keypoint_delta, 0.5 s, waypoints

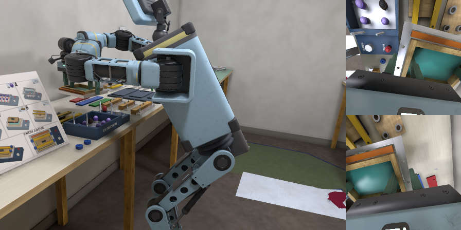R -519 316 1441, 0 100 1, -86 0 51, 32. L -367 317 1351, 1 100 0, -86 1 51, 33. Base. Camera 1250, 2 29 96, 100 -6 0

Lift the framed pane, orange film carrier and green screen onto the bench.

R473561516497501511502501487 L490561552498499489493501513 B500500499
